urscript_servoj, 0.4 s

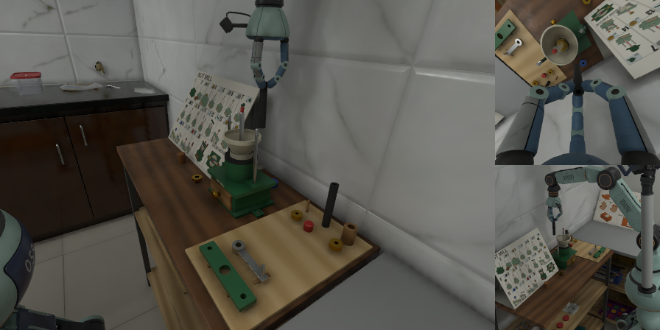R joints -1 29 68 0 74 -25, 576 5 301, 1 0 -100, 90 44 1, 11, tips 0 -13 146, 13 8 146, -11 6 146. Torso joints 271. Base. Camera 196 -485 394, 51 73 -45, 83 -55 4
servoj([-0.0094, 0.5114, 1.1931, -0.0025, 1.2850, -0.4442])
rq_move(235)
set_thumb([0.000, -0.013, 0.146])
set_index([0.013, 0.008, 0.146])
set_middle([-0.011, 0.006, 0.146])
set_torso([0.271])
set_base([0.000, 0.000, 0.0000])

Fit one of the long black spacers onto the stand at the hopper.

servoj([-0.0894, 0.3633, 1.3189, -0.0050, 1.3146, -0.4298])
rq_move(255)
set_thumb([0.000, 0.000, 0.139])
set_index([-0.005, -0.003, 0.135])
set_middle([0.007, -0.002, 0.135])
